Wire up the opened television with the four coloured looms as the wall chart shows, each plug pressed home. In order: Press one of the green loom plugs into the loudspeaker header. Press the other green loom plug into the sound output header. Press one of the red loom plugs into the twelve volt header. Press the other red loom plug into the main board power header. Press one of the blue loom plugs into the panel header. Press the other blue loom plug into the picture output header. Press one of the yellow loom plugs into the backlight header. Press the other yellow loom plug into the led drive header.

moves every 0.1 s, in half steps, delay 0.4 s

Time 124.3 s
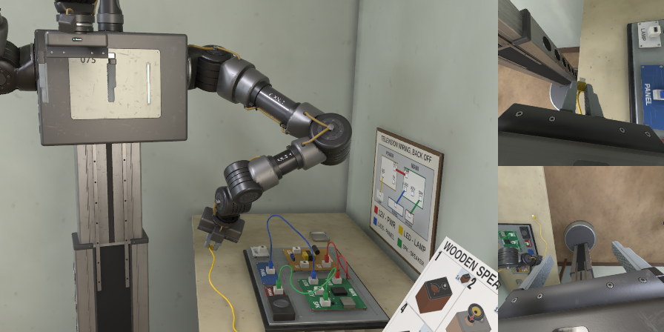C512 R418528514500600500406500465110e356434519 L476634605470578556592538496015e550552571

L508490577454530535500
L522486573453528530500
L540482567450530530500
L557478560446530528500
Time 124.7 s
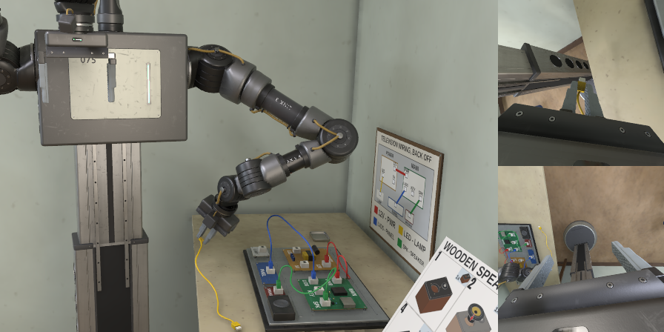C512 R418528514500600500406500465110e356434519 L470634622455581539571558461015e558557595

L573474552444530525500
L586474542442528521500
L596478533442528519500
L599488526444526515500
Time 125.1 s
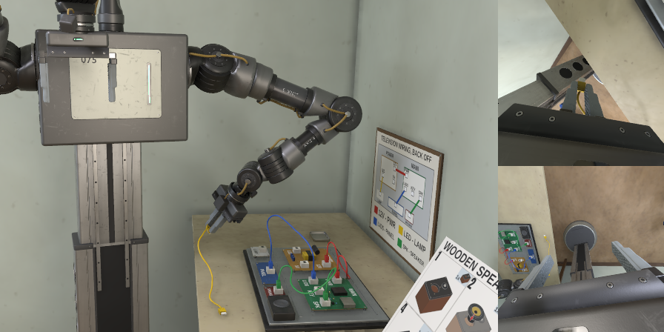C512 R419528514500600500406500465110e356434519 L476631637444580522545552427015e565544631

L601506519454522510500
L595526514466516507500
L575546509481510504500
L548560506
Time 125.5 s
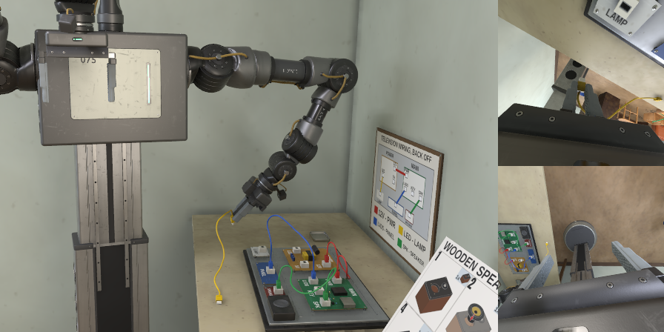C512 R418528514500600500406500465110e356434519 L494626646434576501522521405015e564518652

L526558502
L510546500500500500500
L500530500
L498518501
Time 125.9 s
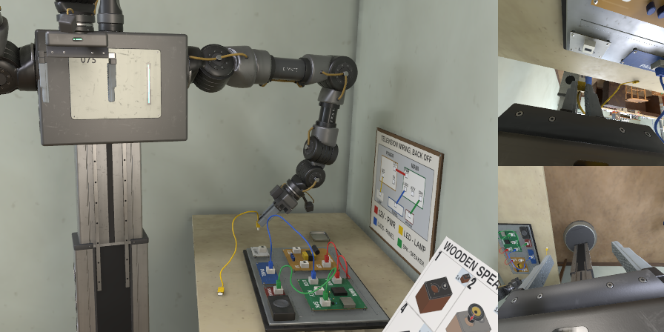C512 R418528514500600500406500465110e356434519 L512633648431572492511500401015e564516653

L500510500
hold
hold
hold
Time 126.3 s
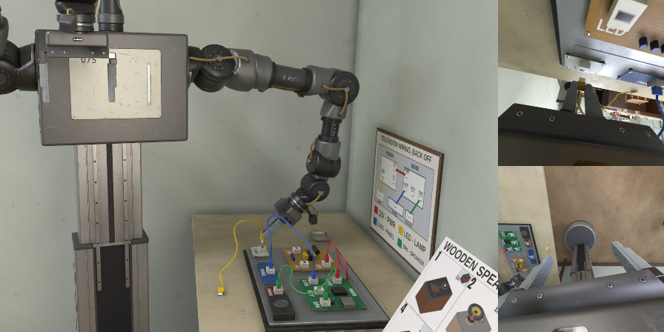C512 R418528514500600500406500465110e356434520 L515642648430571492511500401015e565526649

hold
L498506501
L500512503499500498500
L500514503
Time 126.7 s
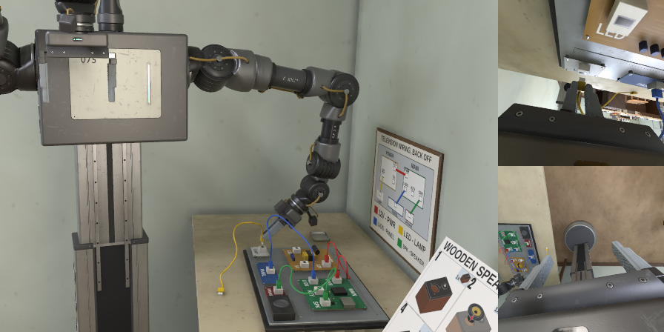C512 R418528514500600500406500465110e356434519 L515643649431571492511500401015e565527648

L500514500
L502512499
L499508498
L500508500
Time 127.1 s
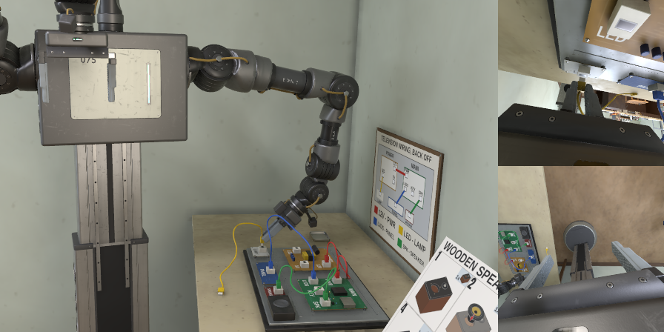C512 R418528514500600500406500465110e356434519 L515644649431572492511500401015e565528648

hold
hold
hold
hold
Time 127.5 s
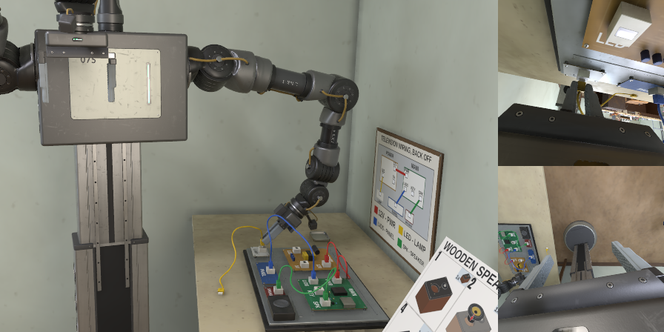C512 R418528514500600500406500465110e356434519 L515646649431572492511500401015e565530647

hold
hold
L500510500
L500516500
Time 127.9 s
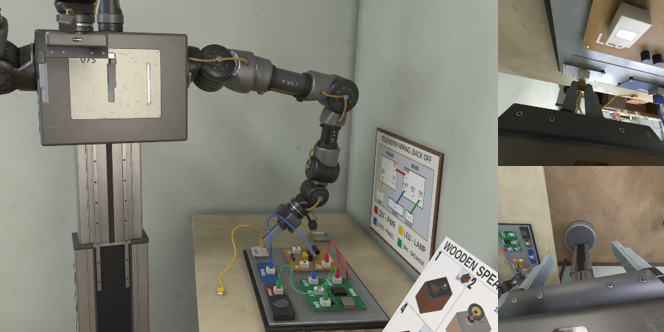C512 R418528514500600500406500465110e356434519 L515646649431571492511500401015e565531647

L500518500
L500520500
hold
L500514500
